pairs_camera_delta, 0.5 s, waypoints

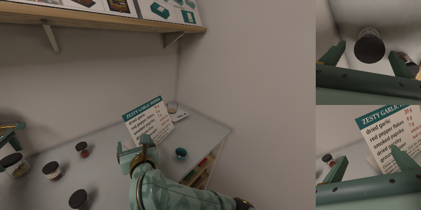R -91 141 441, -35 -24 91, 93 -17 32, 96. L -610 219 471, -1 89 47, 34 44 -83, 95. Base. Camera 507, 0 -88 -48

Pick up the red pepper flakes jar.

R: position x=+0 y=+0 z=+1 | L: position x=+0 y=-25 z=-23 rotation rx=+0.0 ry=+4.1 rz=+2.2 grip=-18 | base forward=+0 left=+0 turn_left=+0.0
